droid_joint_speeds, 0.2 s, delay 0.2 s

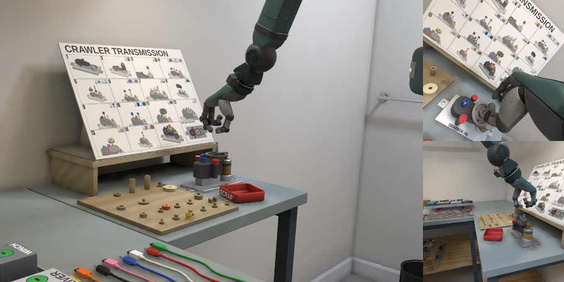R joints 17 52 105 -15 7, 620 -147 136, 3 7 -100, 93 -38 0, 4, tips 17 33 106, 18 61 108, 7 44 74. Torso joints 852. Base. Camera 125 1036 336, 39 -91 -17, -92 -40 5

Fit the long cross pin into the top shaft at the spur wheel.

[0.00, 0.00, 0.00, 0.00, 0.00, 0.96, 0.000, 0.000, 0.000, 0.000, 0.000, 0.000, 0.000, 0.000, 0.000, 0.000, 0.000, 0.000, 0.00]
